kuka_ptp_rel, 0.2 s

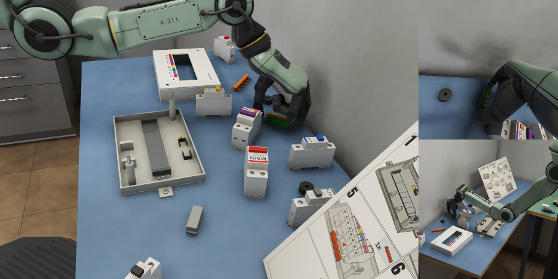R joints 54 30 72 -18 -70 30, 455 -586 26, 0 0 -100, 12 -99 0, 44, tips 20 12 149, 20 99 150, 8 53 89, -14 48 80. Torso joints 691. Base. Camera -196 -732 451, 71 35 -61, 46 -89 3

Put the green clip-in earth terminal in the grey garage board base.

PTP_REL {A1 0.02, A2 0.00, A3 -0.41, A4 -0.03, A5 0.39, A6 0.11}
GRIP(38.1)
SET_thumb({thumb_x 0.1, thumb_y 2.3, thumb_z 0.0})
SET_index({index_x 0.0, index_y -3.0, index_z 0.0})
